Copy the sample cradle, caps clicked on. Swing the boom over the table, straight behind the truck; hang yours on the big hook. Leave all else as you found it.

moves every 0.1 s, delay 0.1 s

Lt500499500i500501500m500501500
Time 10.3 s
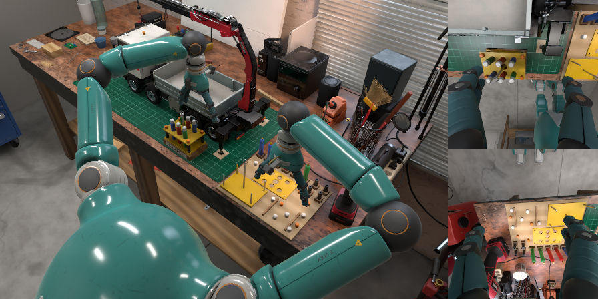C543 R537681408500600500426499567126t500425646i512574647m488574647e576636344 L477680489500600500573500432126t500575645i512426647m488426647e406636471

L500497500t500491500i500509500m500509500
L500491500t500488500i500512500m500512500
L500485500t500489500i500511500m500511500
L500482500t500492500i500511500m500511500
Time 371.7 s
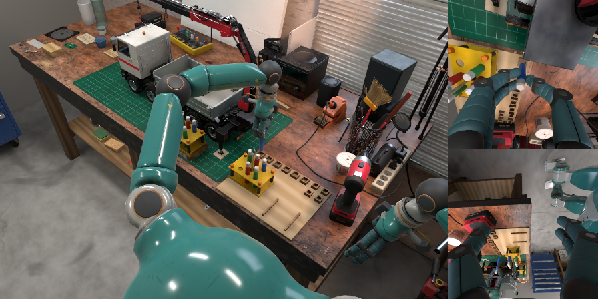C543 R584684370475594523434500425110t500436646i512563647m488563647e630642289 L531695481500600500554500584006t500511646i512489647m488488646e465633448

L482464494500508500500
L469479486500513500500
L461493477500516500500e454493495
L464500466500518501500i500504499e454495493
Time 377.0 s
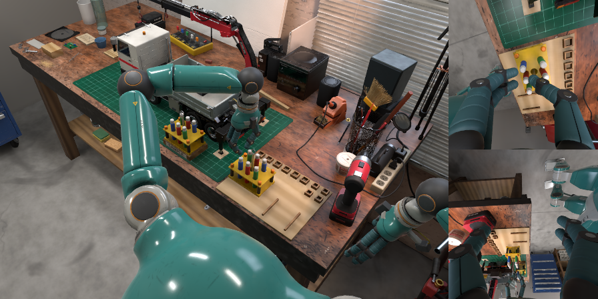C543 R584684370475594523434500425110t500436646i512563647m488563647e630641289 L513685454498600497587504550020t500519645i512482647m488483647e438628443

L481479516486492476500t500525500i500474500m500474500
L481479517485491475500t500527500i500473500m500473500
L483479516485490477500t500519500
L484480515484489478500
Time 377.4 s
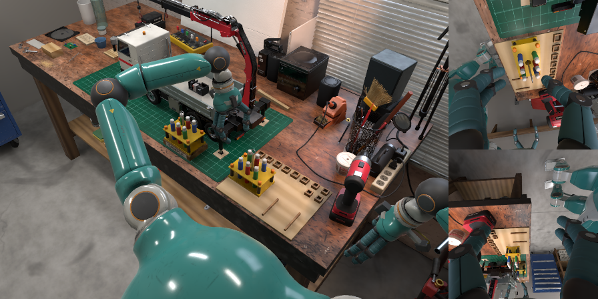C543 R584684370475594523434500425110t500436646i512563647m488563647e630642289 L505676460533592480577486562077t500548646i512454647m488454647e419635438

L484481515483488479500
L483482516483487479500
L484482516483487480500i500499500
L485483516482487481500
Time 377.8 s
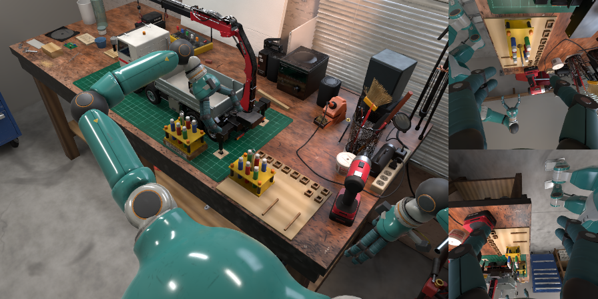C543 R584684370475594523434500425110t500436646i512563647m488563647e630642289 L499667466564570469559481579089t500554646i512448647m488448647e408641432

L486484516482487481500
L486485516482486481500
L486485517481486482500
L486485517481486482500
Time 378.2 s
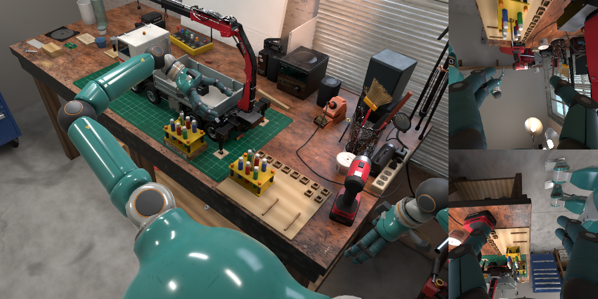C543 R584684370475594523434500425110t500436646i512563647m488563647e630642289 L493659473586541470537490592090t500554646i512447647m488448647e402644428

L487486517481486482500
L488486517481486482500
L489486517482485482500e488507489
L489487518482485482500e488508488
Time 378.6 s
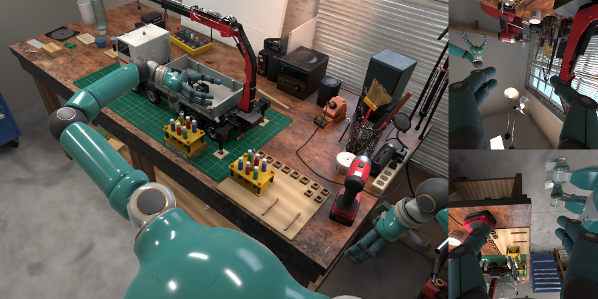C543 R584684370475594523434500425110t500436646i512563647m488563647e630642289 L488652481598509483517510598090t500554646i512447647m488448647e397646423

L490487518482486482500e489509489
L490488519482486482500e491506490
L491487519482485481500
L491488520482485481500
